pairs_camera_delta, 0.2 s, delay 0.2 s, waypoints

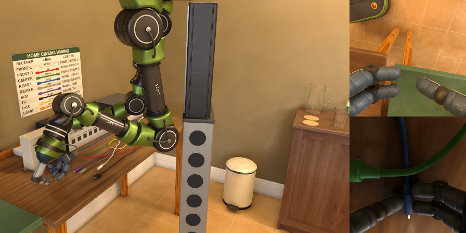R -580 253 1417, 2 98 21, 99 2 -16, 8, tips 0 -13 129, 12 13 131, -12 12 131. L -364 194 876, -14 91 39, -36 32 -88, 18, tips 0 18 129, 12 -17 131, -12 -17 131. Base. Camera 726, 3 -94 -33

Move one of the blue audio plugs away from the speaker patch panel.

R: position x=+3 y=-7 z=-3 rotation rx=-0.1 ry=+1.0 rz=+0.0 grip=-8 thumb thumb_x=+0 thumb_y=+18 thumb_z=-14 index index_x=+0 index_y=-15 index_z=-9 middle middle_x=+0 middle_y=-14 middle_z=-9 | L: position x=+0 y=+0 z=+0 rotation rx=-0.1 ry=-0.1 rz=+0.0 grip=+1 thumb thumb_x=+0 thumb_y=+0 thumb_z=+0 index index_x=+0 index_y=+0 index_z=+0 middle middle_x=+0 middle_y=+0 middle_z=+0 | base forward=+1 left=+0 turn_left=+0.0
